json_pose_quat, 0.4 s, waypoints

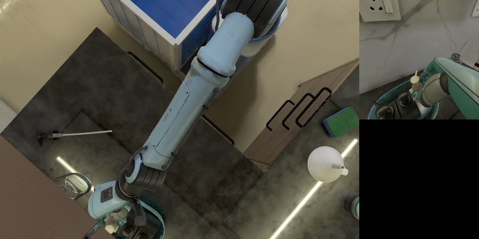R 358 -818 144, 41 -40 -82, -68 -73 1, 14, tips 18 35 148, 18 80 149, 8 54 75, -12 51 66, -26 50 61. Camera 344 -517 1161, -3 4 -100, 75 66 0
{"arm": {"position": [0.358, -0.818, 0.144], "rotation": [0.115, 0.888, -0.349, 0.277], "gripper": 0.014, "thumb": [0.018, 0.035, 0.148], "index": [0.018, 0.080, 0.149], "middle": [0.008, 0.054, 0.075], "ring": [-0.012, 0.051, 0.066], "little": [-0.026, 0.050, 0.061]}}

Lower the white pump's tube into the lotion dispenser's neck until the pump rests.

{"arm": {"position": [0.356, -0.816, 0.136], "rotation": [0.115, 0.890, -0.348, 0.269], "gripper": 0.000, "thumb": [0.019, 0.050, 0.143], "index": [0.020, 0.066, 0.145], "middle": [0.008, 0.053, 0.075], "little": [-0.025, 0.049, 0.061]}}
